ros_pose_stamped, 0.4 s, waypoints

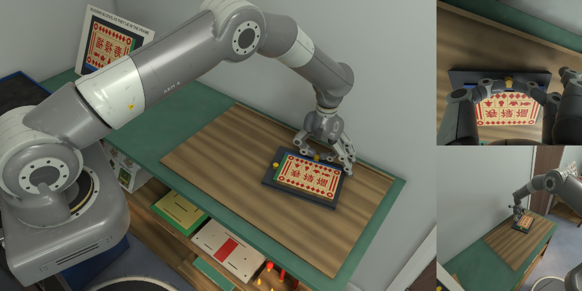R 765 23 47, 3 -4 -100, 57 -82 5, 10, tips 0 -18 158, 30 105 171, 0 15 160, -30 106 171. Camera 124 -485 805, 36 64 -68, 87 -49 0
pose: {position: {x: 0.7650, y: 0.0226, z: 0.0465}, orientation: {x: 0.954, y: 0.298, z: 0.008, w: 0.023}}
gripper: {position: 0.0100}
thumb: {thumb_x: 0.0000, thumb_y: -0.0181, thumb_z: 0.1579}
index: {index_x: 0.0303, index_y: 0.1049, index_z: 0.1706}
middle: {middle_x: 0.0000, middle_y: 0.0152, middle_z: 0.1602}
ring: {ring_x: -0.0303, ring_y: 0.1061, ring_z: 0.1707}

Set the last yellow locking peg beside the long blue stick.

pose: {position: {x: 0.7642, y: 0.0221, z: 0.0412}, orientation: {x: 0.954, y: 0.298, z: 0.008, w: 0.023}}
gripper: {position: 0.0000}
thumb: {thumb_x: 0.0000, thumb_y: -0.0159, thumb_z: 0.1567}
index: {index_x: 0.0303, index_y: 0.1050, index_z: 0.1706}
middle: {middle_x: 0.0000, middle_y: 0.0111, middle_z: 0.1589}
ring: {ring_x: -0.0303, ring_y: 0.1062, ring_z: 0.1706}
